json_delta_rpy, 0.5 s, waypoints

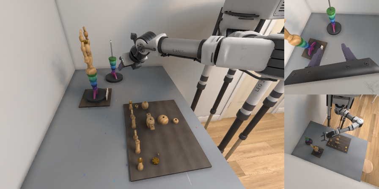R 664 -201 193, 13 -71 -70, -99 -17 0, 62. Base. Camera 867 400 495, -35 -72 -60, -91 42 3

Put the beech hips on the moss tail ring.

{"arm": {"position": {"x": -39.4, "y": 156.4, "z": -43.3}, "rotation": {"roll": 0.2, "pitch": -0.2, "yaw": 3.4}}, "base": {"forward": -0.2, "left": 0.1, "turn_left": 0.0}}
